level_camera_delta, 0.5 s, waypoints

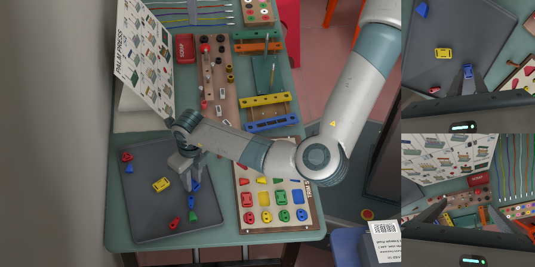R -16 1052 1276, 0 100 0, 32 0 95, 128. L -45 1287 798, 0 100 0, 67 0 74, 27. Camera 2029, -1 80 60, 100 2 0

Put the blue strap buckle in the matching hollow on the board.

R500500500500500500500 L529466496500509500496
